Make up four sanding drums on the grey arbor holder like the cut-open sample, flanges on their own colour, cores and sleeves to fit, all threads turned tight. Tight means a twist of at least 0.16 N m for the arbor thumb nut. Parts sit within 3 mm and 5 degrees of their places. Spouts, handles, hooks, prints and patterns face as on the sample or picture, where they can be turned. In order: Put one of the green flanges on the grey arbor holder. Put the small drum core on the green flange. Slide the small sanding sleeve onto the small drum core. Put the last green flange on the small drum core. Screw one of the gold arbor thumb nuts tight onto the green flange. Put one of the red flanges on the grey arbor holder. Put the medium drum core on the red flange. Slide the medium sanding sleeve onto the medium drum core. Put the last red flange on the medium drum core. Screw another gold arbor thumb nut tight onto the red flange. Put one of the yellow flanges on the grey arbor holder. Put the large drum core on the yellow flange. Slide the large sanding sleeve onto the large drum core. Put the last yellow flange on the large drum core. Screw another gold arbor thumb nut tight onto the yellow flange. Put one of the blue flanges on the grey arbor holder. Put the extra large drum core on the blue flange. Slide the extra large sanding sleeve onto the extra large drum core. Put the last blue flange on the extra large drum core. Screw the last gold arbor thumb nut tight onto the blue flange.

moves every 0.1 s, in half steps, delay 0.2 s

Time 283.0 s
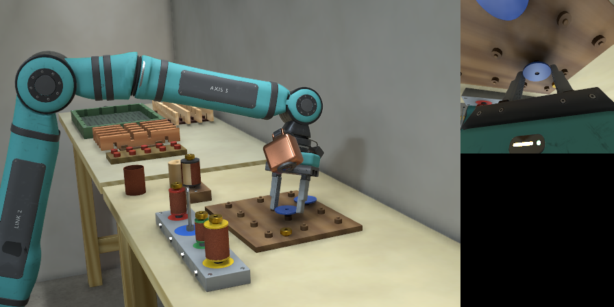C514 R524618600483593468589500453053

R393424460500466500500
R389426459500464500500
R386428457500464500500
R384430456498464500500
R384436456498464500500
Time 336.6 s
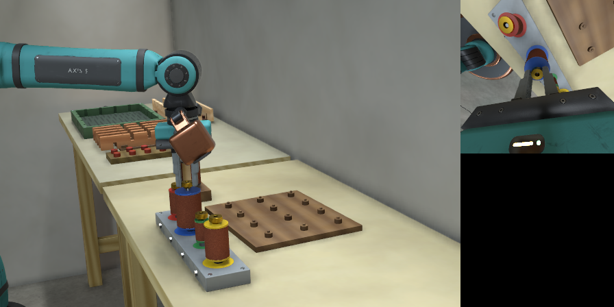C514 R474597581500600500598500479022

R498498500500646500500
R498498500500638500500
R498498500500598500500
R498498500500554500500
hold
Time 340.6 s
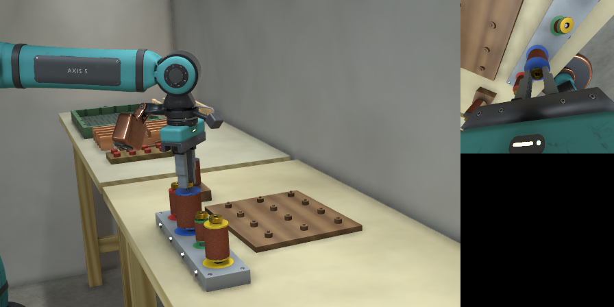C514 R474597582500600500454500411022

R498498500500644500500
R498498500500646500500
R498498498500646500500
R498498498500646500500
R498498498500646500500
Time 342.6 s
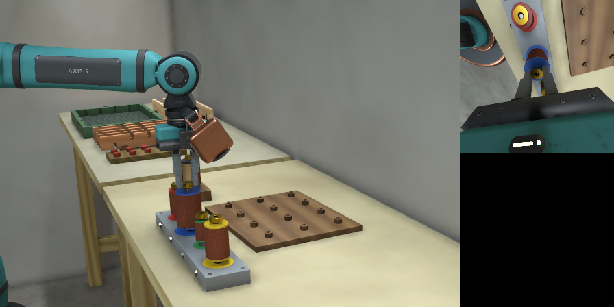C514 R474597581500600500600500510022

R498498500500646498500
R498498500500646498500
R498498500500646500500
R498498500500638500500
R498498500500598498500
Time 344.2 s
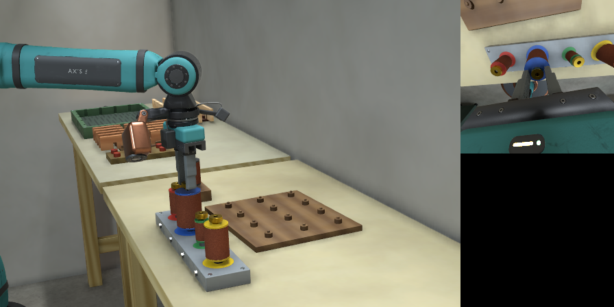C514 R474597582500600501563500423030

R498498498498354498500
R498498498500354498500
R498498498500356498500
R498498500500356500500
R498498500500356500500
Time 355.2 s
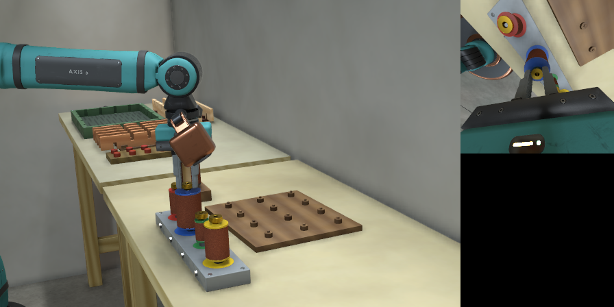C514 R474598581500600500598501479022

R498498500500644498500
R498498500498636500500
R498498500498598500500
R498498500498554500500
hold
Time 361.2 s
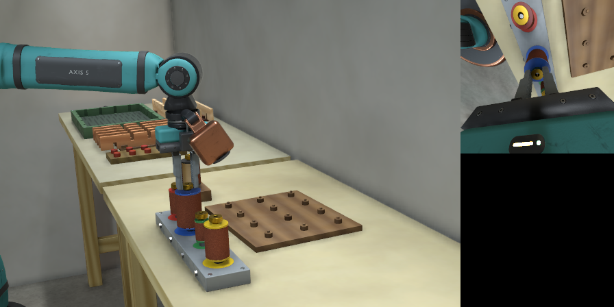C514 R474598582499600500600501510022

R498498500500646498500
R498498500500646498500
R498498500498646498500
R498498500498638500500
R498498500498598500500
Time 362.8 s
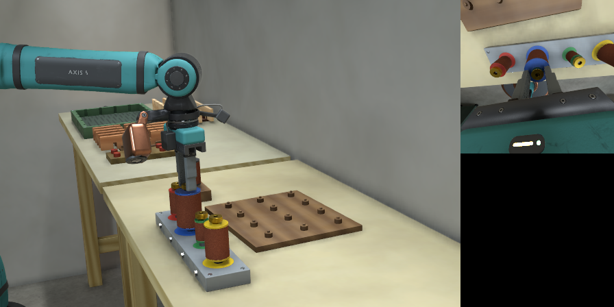C514 R474598582500600500563500422030

R498498500500356498500
R498498500500356500500
R498498500500358500500
R498498500500358500500
R496496501500358498500
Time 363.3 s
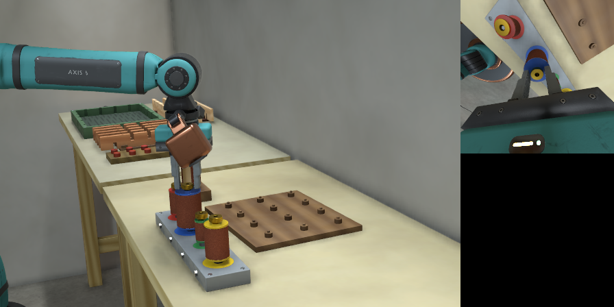C514 R474598582500600500599500514030

R496496501500358498500
R498498498500358498500
R498498498500358500500
R498498498500356500500
R498498500500356500500
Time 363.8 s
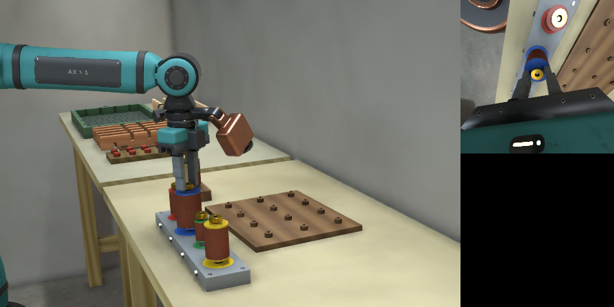C514 R474598582500600500540500592030

R498498500500356500500
R498498500500358500500
R498498500500358500500
R498498500500358500500
R498498500500358500500
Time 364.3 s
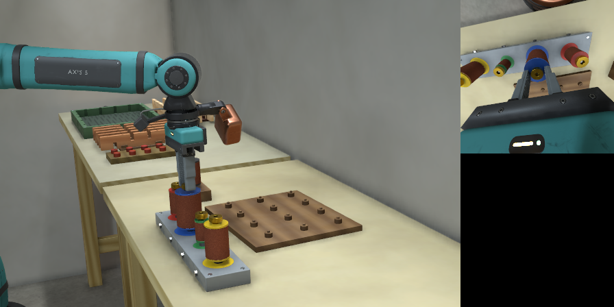C514 R474598582500600500442501581030

R500498498500356502500
R500498498500356502500
R500498498500356502500
R498498500500358500500
R496498501500372500470
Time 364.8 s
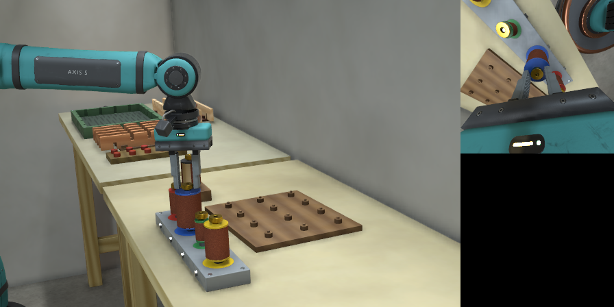C514 R474598581500600500400500492030

R498498500500446500500
R498498500500532500500
R498498500500598500500
R498498500500626500500
R498498500500634500500
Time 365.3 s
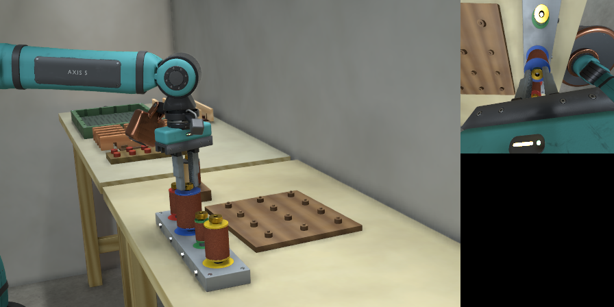C514 R474598581500600500414501450022

R498498500500636500500
R498498500500636500500
R498498500500636500500
R498498500500634500500
R498498500502634500500
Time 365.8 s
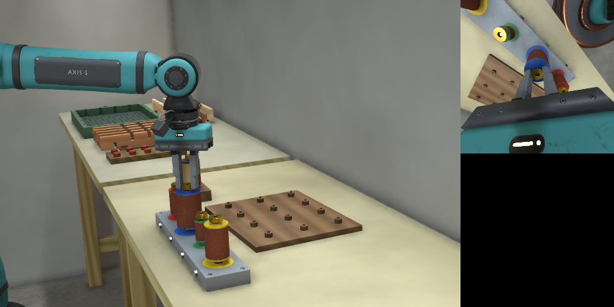C514 R474598581500600500409500542022

R498498500502636500500
R498498500502636500500
R498498500502636500500
R498498500502634500500
R498498500502636498500
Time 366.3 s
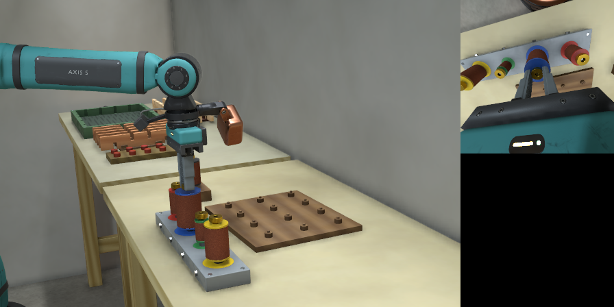C514 R474598581500600500484500599022

R498498500502636498500
R498498500502636498500
R498498500500634498500
R498498500500634498500
R498498500500636498500
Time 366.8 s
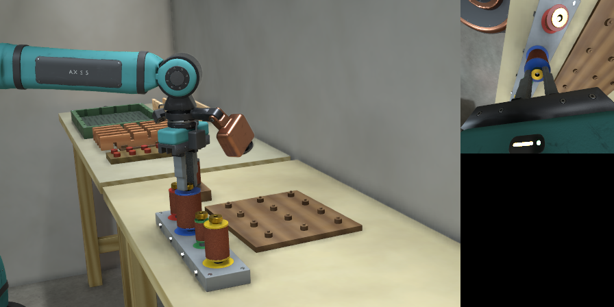C514 R474598582499600500572501569022

R498498500500636498500
R498498500500638498500
R498498500500638498500
R498498500500640498500
R498498498500642500500
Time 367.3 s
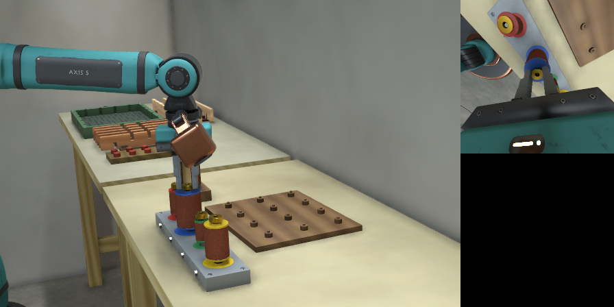C514 R474598582500600500598500482022

R498498498500638500500
R498498498500618502500
R498498500500594500500
R498498500502562500500
R498498500502534500500
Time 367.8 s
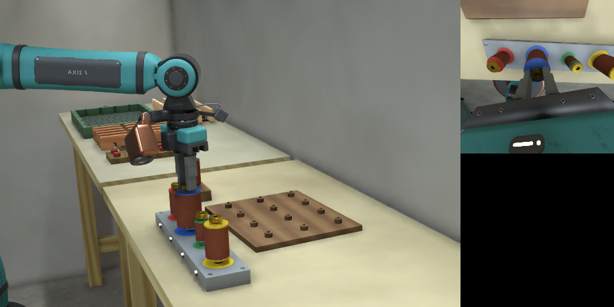C514 R474598581500600500546500411023

hold
R498498500500506500500
hold
hold
R498498500500502500515
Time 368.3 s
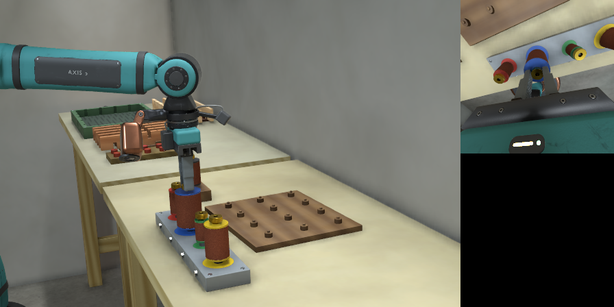C514 R474598582500600500528500404022

hold
hold
R498498498500502500500
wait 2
R498486500500496500540
R498472500500490500540
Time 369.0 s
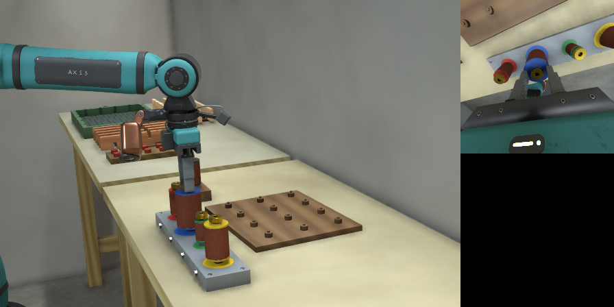C514 R474598581500600500527500404037

R498446500500482500540
R498424500500476500537
R498402500500470500500
R498394500500466500500
R498398500500466500500
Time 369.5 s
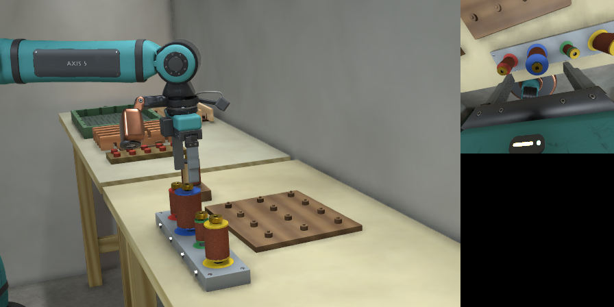C514 R474587581500600500539500408100

R498410500500470500500
R498430500500476500500
R496452501500484500500
R496472501500490500500
hold
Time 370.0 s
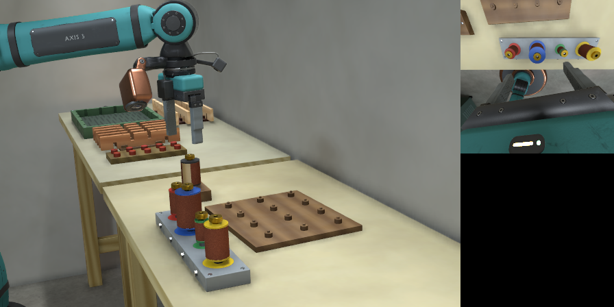C514 R474570582500600500556500417100

hold
hold
hold
hold
hold
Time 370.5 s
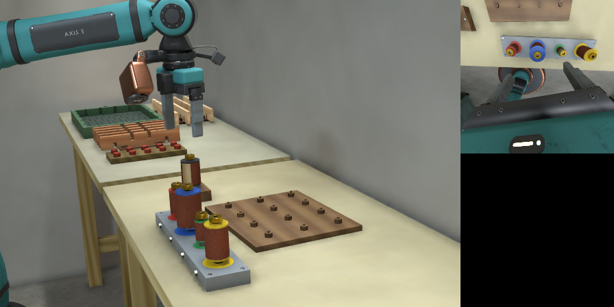C514 R474569582500600500558500419100

hold
hold
hold
hold
hold
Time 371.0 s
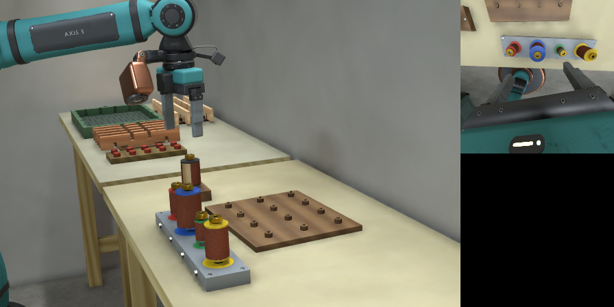C514 R474569582500600500558500419100

done
